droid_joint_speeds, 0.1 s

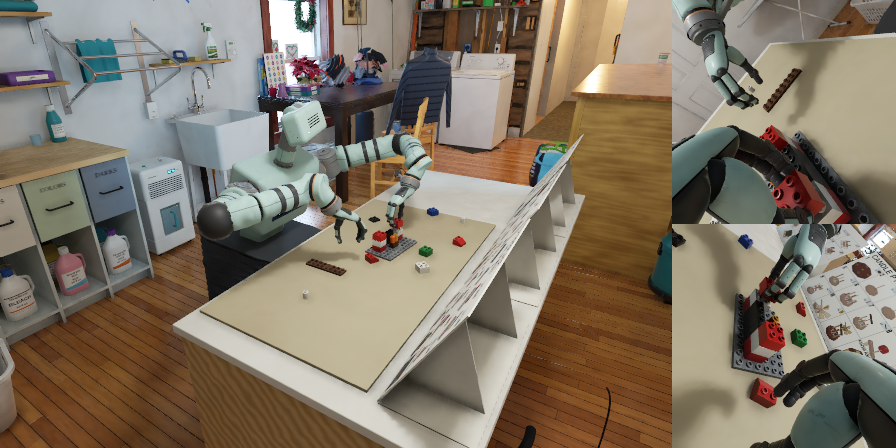R joints 105 83 -62 134 106 -71 56, 480 -125 890, 1 0 -100, 71 71 0, 43, tips 13 11 104, 20 67 105, 6 67 105. L joints 114 67 -78 101 148 -73 -24, 530 80 884, 0 0 -100, 13 99 0, 25, tips 12 -20 104, 20 -58 105, 5 -58 105. Torso joints 82. Base. Camera 1092 -1085 1459, -52 75 -41, 83 56 -2

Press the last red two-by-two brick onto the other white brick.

[-0.55, 0.48, 0.28, -0.16, 1.00, 0.40, -2.25, 0.47, 0.000, 0.000, 0.000, 0.000, 0.000, 0.000, 0.000, 0.000, 0.000, 0.00, 0.00, 0.00, 0.00, 0.00, 0.00, 0.00, 0.87, 0.000, 0.000, 0.000, 0.000, 0.000, 0.000, 0.000, 0.000, 0.000, 0.000, 0.000, 0.000, 0.00]
